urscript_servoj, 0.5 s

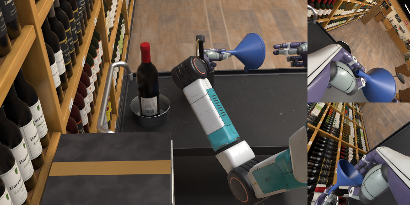R joints 61 21 -69 91 -139 28 -50, 601 156 211, 5 100 -7, 90 -8 -42, 40, tips 15 20 122, 24 75 123, 6 75 123, -9 31 79, -18 32 70. L joints 27 13 29 99 51 -79 56, 602 319 204, 46 -87 -18, -80 -50 33, 7, tips 15 -36 121, 23 -60 122, 6 -55 123, -8 -28 64, -17 -31 56. Torso joints 519. Camera -493 470 876, 79 5 -61, 3 -100 -5
servoj([1.0685, 0.3708, -1.2081, 1.5803, -2.4245, 0.4905, -0.8724]) # right
rq_move(146) # right
set_thumb([0.015, 0.020, 0.122]) # right
set_index([0.024, 0.075, 0.123]) # right
set_middle([0.006, 0.075, 0.123]) # right
set_ring([-0.009, 0.031, 0.079]) # right
set_little([-0.018, 0.032, 0.070]) # right
servoj([0.4732, 0.2207, 0.5100, 1.7195, 0.8964, -1.3814, 0.9778]) # left
rq_move(237) # left
set_thumb([0.015, -0.036, 0.121]) # left
set_index([0.023, -0.060, 0.122]) # left
set_middle([0.006, -0.055, 0.123]) # left
set_ring([-0.008, -0.028, 0.064]) # left
set_little([-0.017, -0.031, 0.056]) # left
set_torso([0.519])

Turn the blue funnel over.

servoj([1.0330, 0.3248, -1.1781, 1.5567, -2.4843, 0.5030, -0.8371]) # right
rq_move(174) # right
set_thumb([0.015, 0.026, 0.122]) # right
set_index([0.024, 0.070, 0.123]) # right
set_middle([0.006, 0.072, 0.123]) # right
set_ring([-0.009, 0.031, 0.078]) # right
set_little([-0.018, 0.033, 0.071]) # right
servoj([0.4729, 0.2198, 0.5106, 1.7200, 0.8956, -1.3811, 0.9768]) # left
rq_move(255) # left
set_thumb([0.015, -0.054, 0.114]) # left
set_index([0.021, -0.050, 0.119]) # left
set_middle([0.006, -0.046, 0.118]) # left
set_ring([-0.009, -0.029, 0.062]) # left
set_little([-0.017, -0.031, 0.057]) # left
